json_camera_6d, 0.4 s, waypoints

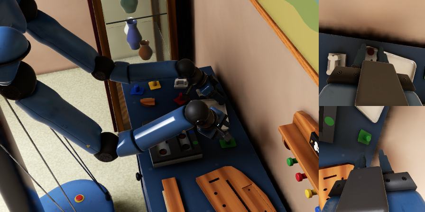R 221 86 1524, 48 30 83, 51 -86 2, 37. L 250 -35 1785, 68 48 55, 17 63 -76, 32. Base. Camera 1198, -8 -75 -65
{"right": {"position": [0.221, 0.086, 1.524], "rotation": [-0.718, -0.410, 0.563, 0.508, -0.861, 0.021], "gripper": 0.037}, "left": {"position": [0.250, -0.035, 1.785], "rotation": [0.711, -0.612, -0.346, 0.174, 0.631, -0.756], "gripper": 0.032}, "base": [0.000, 0.000, 0.000]}

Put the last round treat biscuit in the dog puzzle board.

{"right": {"position": [0.221, 0.086, 1.524], "rotation": [-0.718, -0.409, 0.563, 0.507, -0.861, 0.021], "gripper": 0.037}, "left": {"position": [0.251, -0.028, 1.790], "rotation": [0.711, -0.610, -0.350, 0.169, 0.632, -0.757], "gripper": 0.032}, "base": [0.000, 0.000, 0.000]}
